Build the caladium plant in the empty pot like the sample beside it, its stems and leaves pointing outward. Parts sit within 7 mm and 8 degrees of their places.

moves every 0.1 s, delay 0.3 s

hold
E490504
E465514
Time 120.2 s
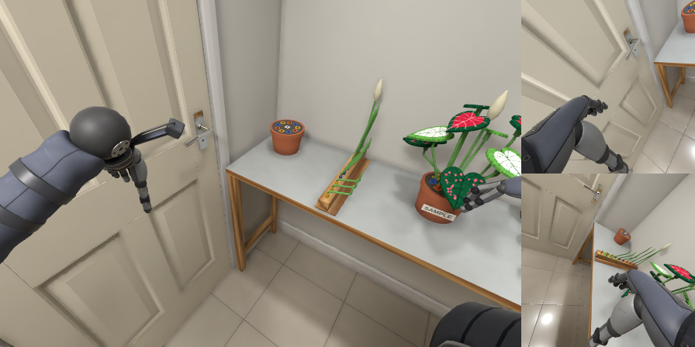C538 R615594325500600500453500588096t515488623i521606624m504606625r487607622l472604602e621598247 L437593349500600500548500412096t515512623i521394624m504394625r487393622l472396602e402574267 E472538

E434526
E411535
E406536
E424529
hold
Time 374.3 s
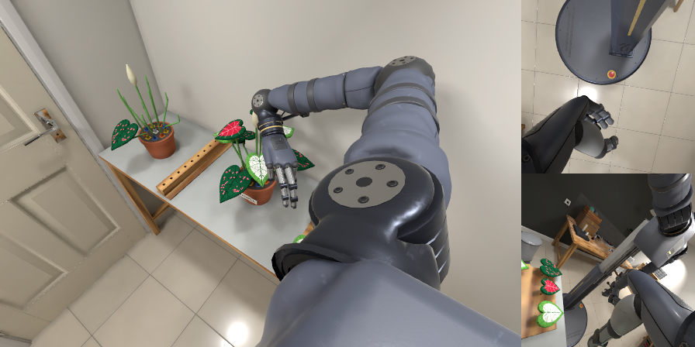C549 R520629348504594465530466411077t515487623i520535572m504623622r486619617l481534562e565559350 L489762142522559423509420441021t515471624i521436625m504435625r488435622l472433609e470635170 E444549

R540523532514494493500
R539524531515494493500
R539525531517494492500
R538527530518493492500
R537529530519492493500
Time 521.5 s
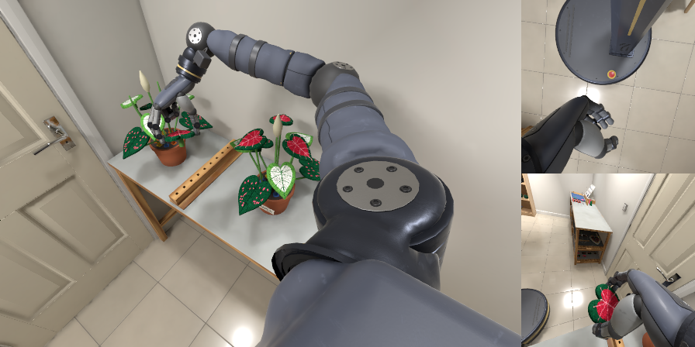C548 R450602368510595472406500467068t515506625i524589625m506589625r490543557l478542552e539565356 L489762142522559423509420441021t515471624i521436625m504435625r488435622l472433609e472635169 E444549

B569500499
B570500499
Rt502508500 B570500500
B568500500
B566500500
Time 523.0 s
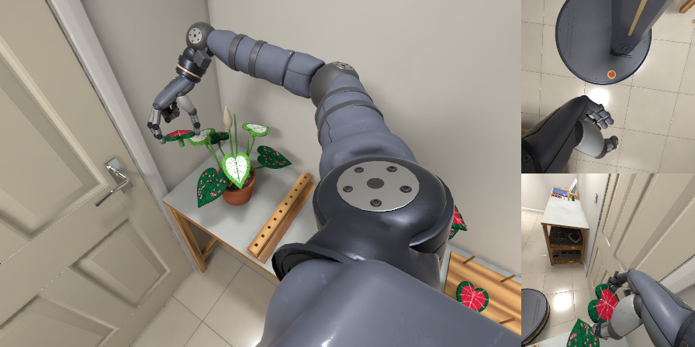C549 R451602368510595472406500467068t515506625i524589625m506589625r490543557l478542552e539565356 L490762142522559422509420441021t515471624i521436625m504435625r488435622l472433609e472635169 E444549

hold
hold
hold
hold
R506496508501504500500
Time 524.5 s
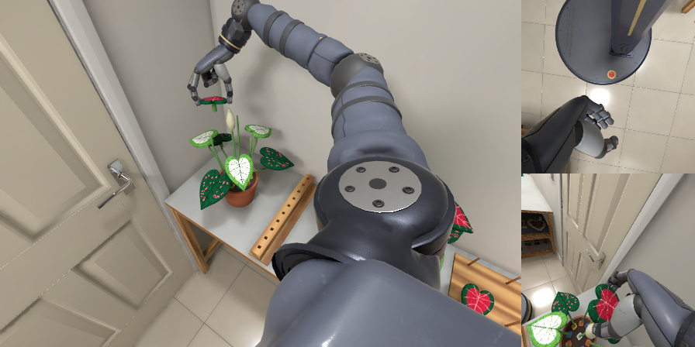C549 R471595400504597477400504502068t515506625i524589625m506589625r490543557l478542552e546561356 L489762142522559423509420441021t515471624i521436625m504435625r488435622l472433609e470635170 E444549

R511519521502504499500
R504522510
R501519503
R500510499
R500503499
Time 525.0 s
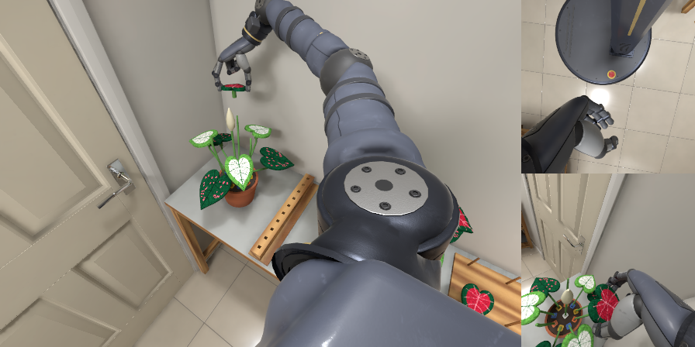C549 R482600419502598481402506519068t515506625i524589625m506589625r490543557l478542552e541559357 L489762142522559423509420441021t515471624i521436625m504435625r488435622l472433609e470635170 E444549

hold
hold
R500507499
R500514499
R501517499
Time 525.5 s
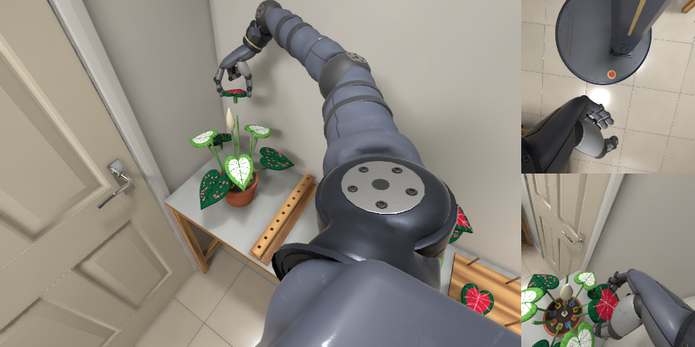C549 R482603419502598481402506519068t515506625i524589625m506589625r490543557l478542552e541561357 L489762142522559423509420441021t515471624i521436625m504435625r488435622l472433609e470635170 E444549

R501517499
R500515500
R500512500
R500506499
R500502499
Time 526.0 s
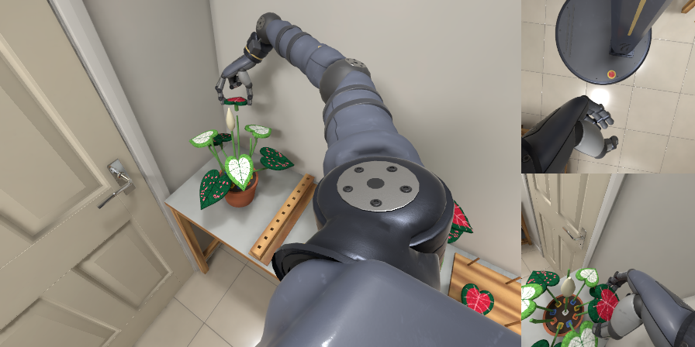C549 R482611419502598481402506519068t515506625i524589625m506589625r490543557l478542552e542563357 L489762142522559423509420441021t515471624i521436625m504435625r488435622l472433609e470635170 E444549

hold
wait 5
R501502500
R501504500
R500505500
R499504500
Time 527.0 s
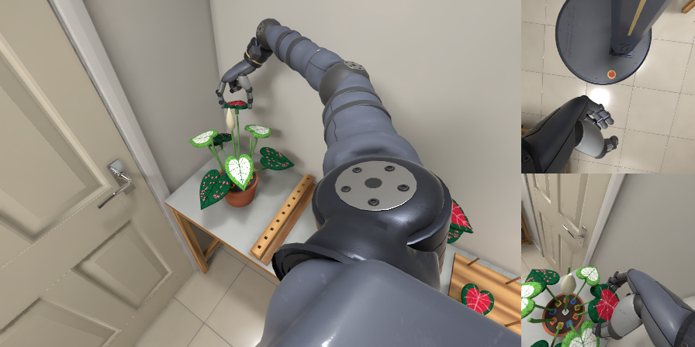C549 R482614419502598481402506519068t515506625i524589625m506589625r490543557l478542552e542565357 L489762142522559423509420441021t515471624i521436625m504435625r488435622l472433609e470635170 E444549

R500504500
R500503499
R500502499
hold
hold
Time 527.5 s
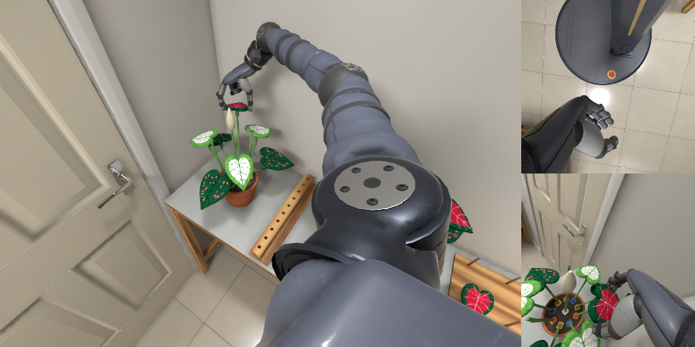C549 R482616419502598481402506519068t515506625i524589625m506589625r490543557l478542552e541565357 L489762142522559423509420441021t515471624i521436625m504435625r488435622l472433609e470635170 E444549

hold
R500503500
R500506500
R499507499
R499506499
R500505500
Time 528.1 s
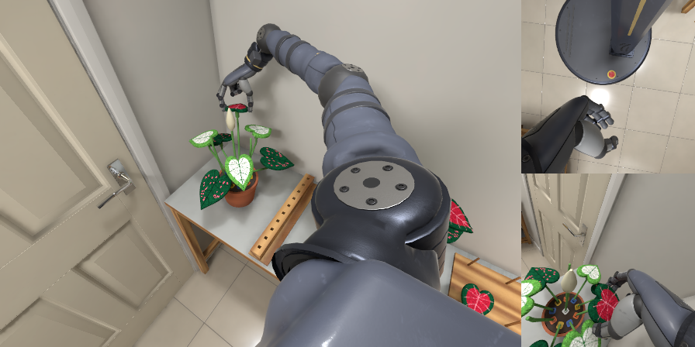C549 R482617419502598481402506519068t515506625i524589625m506589625r490543557l478542552e541566357 L489762142522559423509420441021t515471624i521436625m504435625r488435622l472433609e470635170 E444549

R500504500
hold
hold
hold
Rt500504500i500498500m500498500
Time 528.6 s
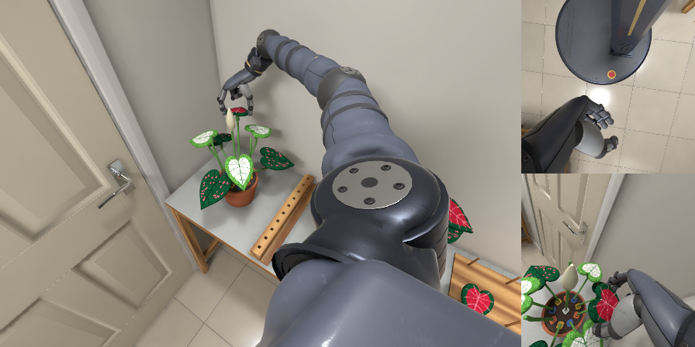C549 R482620419502598481402506519068t515506625i524589625m506589625r490543557l478542552e541567357 L489762142522559423509420441021t515471624i521436625m504435625r488435622l472433609e470635170 E444549

Rt499500500i500499500m500499500
R500500500t500499500i500502500m500502500
Rt500497500i500503500m500503500
Rt500497500i500505500m500504500
Rt500492500i500509500m500508500r500500502l500500501
Rr500498503l501498503
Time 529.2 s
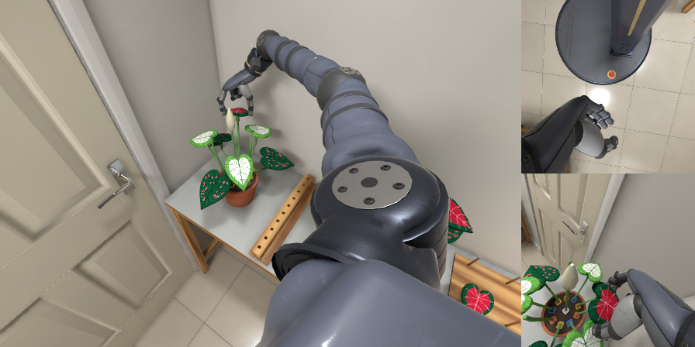C549 R482620419502598481402506519071t515504625i524590625m506590625r490543557l478541552e541567357 L489762142522559423509420441021t515471624i521436625m504435625r488435622l472433609e470635170 E444549

Rt500494500m500505500r500499503l500499503
Rl501498504
Rr500498504l501498503
Rl501498503
Rr500498503l500500502
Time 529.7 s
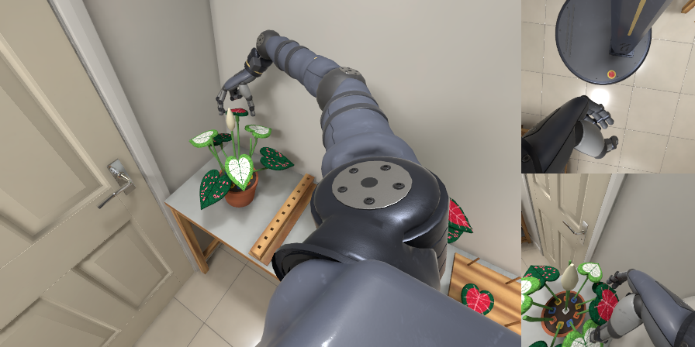C549 R482620419502598481402506519089t515495625i524600625m506599625r490541560l478540555e541567357 L489762142522559423509420441021t515471624i521436625m504435625r488435622l472433609e470635170 E444549

Rr500500502
Rl500501501
Rr500501501l500500501
R500497500r500501501
R500492501
R500486502
R500482503
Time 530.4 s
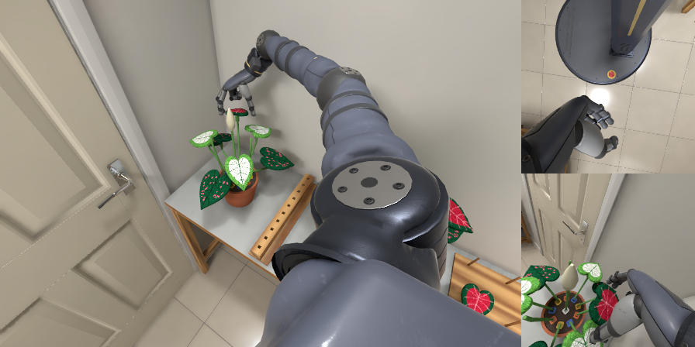C549 R482620419502598481402506519090t515494625i524600625m506599625r490540565l478539559e541567357 L489762142522559423509420441021t515471624i521436625m504435625r488435622l472433609e470635170 E444549

R500477502
R500474501
R500476500
R500482500
R500489500
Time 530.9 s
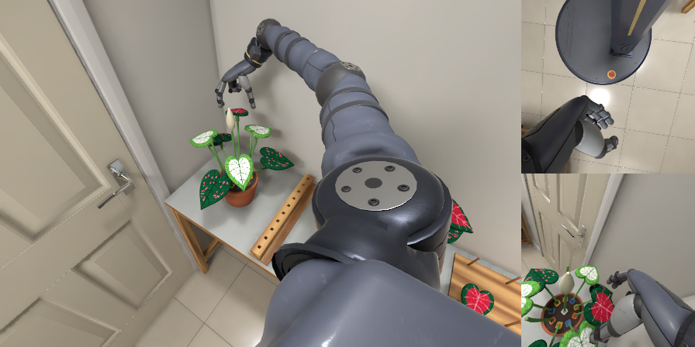C549 R482613420502598481402506519090t515494625i524600625m506599625r490540566l478539559e540564357 L489762142522559423509420441021t515471624i521436625m504435625r488435622l472433609e470635170 E444549

hold
hold
hold
hold
hold
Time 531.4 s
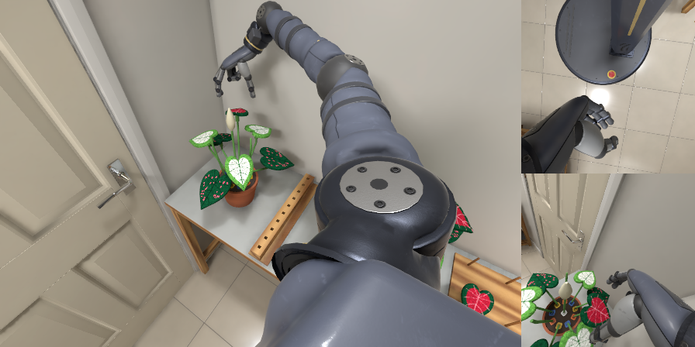C549 R482604420502598481402506519090t515494625i524600625m506599625r490540566l478539559e540562357 L489762142522559423509420441021t515471624i521436625m504435625r488435622l472433609e470635170 E444549

R499499500e497507500
Re495511499 Le501500501
Re495511499
Re495510499
Re494510499
Re493510499 Le502500502
Re492510499
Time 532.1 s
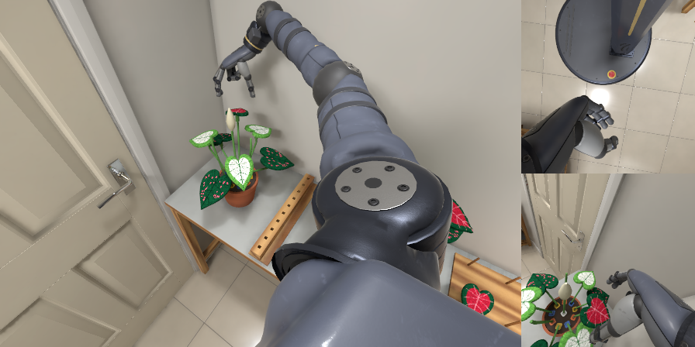C549 R482604420502598481402506519090t515494625i524600625m506599625r490540566l478539559e538565357 L489762142522559423509420441021t515471624i521436625m504435625r488435622l472433609e470635170 E444549

Re492510499
Re491509499 Le500500500
Re490509498
hold
hold
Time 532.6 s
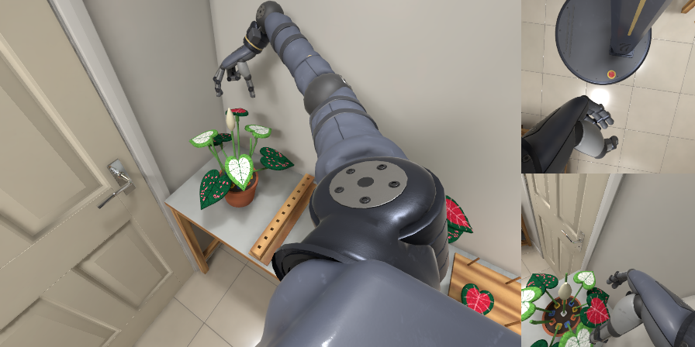C549 R482604420502598481402506519090t515494625i524600625m506599625r490540566l478539559e534571357 L489762142522559423509420441021t515471624i521436625m504435625r488435622l472433609e469635170 E444549

hold
R503491501502501500500
R506483504505502500500
R507478510512506499500
R506477515519509498500e521507496
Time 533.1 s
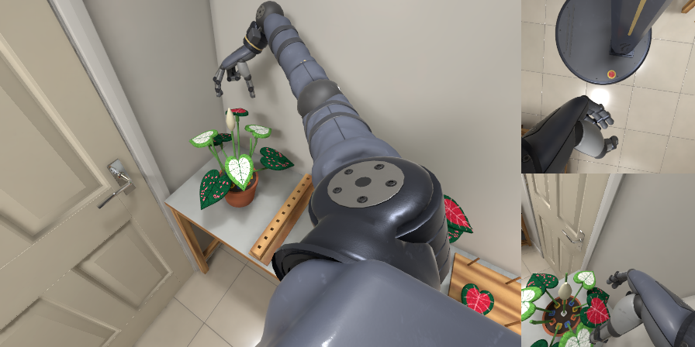C549 R482604420502598481402506519090t515494625i524600625m506599625r490540566l478539559e532573356 L489762142522559423509420441021t515471624i521436625m504435625r488435622l472433609e470635170 E444549

R504477513521510497500
R502480509519510496500
R504485503513508497500
R507491498507504498500
R506496498
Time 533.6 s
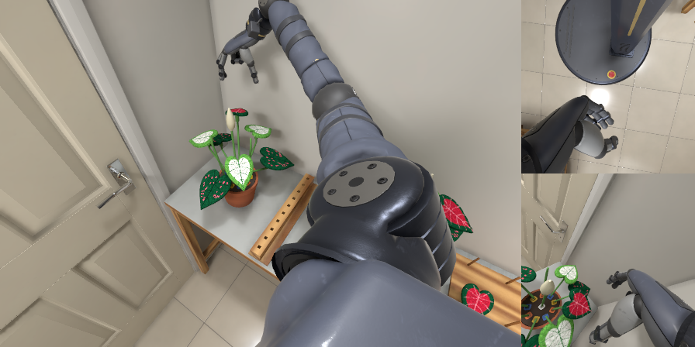C549 R485593426504600506405502532090t515494625i524600625m506599625r490540566l478539559e541574355 L489762142522559423509420441021t515471624i521436625m504435625r488435622l472433609e470635170 E444549

hold
hold
hold
hold
B495500500
